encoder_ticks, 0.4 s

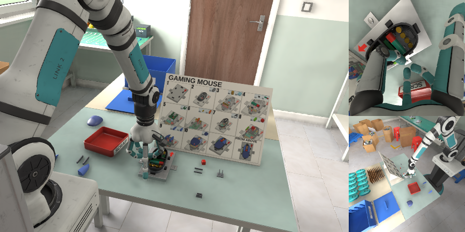R joints 14 30 119 0 30 -105, 499 -110 36, 1 0 -100, -2 100 0, 17, tips 0 -16 132, 109 -36 132, 10 13 132, -9 14 132, -112 -36 129. Torso joints 686. Base. Camera -242 -345 659, 85 16 -50, 22 -97 7
2209,2394,3406,2049,2388,852,17,0,-16,132,109,-36,132,10,13,132,-9,14,132,-112,-36,129,686,0,0,2048

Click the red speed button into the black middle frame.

2217,2365,3393,2050,2430,844,17,0,-17,133,113,-37,128,10,13,132,-9,14,132,-112,-36,130,686,0,0,2048
